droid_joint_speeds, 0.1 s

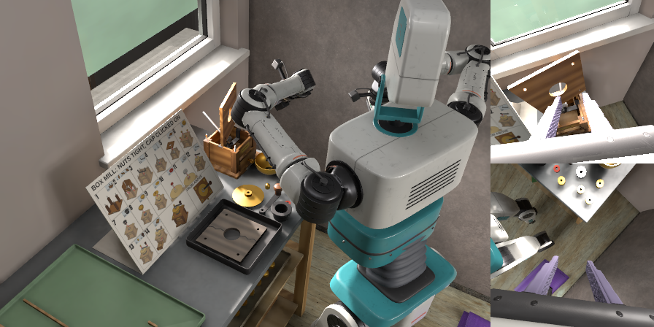R joints 97 64 -91 139 -84 91 20, 300 -224 167, 0 1 -100, 82 -58 0, 62. L joints 100 -3 -109 72 -122 82 96, 643 5 202, 69 27 -67, 28 -96 -10, 46. Torso joints 375. Base. Camera -544 858 1215, 62 -44 -65, -58 -82 0

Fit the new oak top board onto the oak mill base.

[0.00, 0.03, 0.00, 0.00, 0.00, 0.00, -0.03, 0.52, 0.10, 0.09, -0.18, 0.31, -0.18, -0.09, -0.27, 0.41, 0.000, 0.000, 0.000, 0.00]
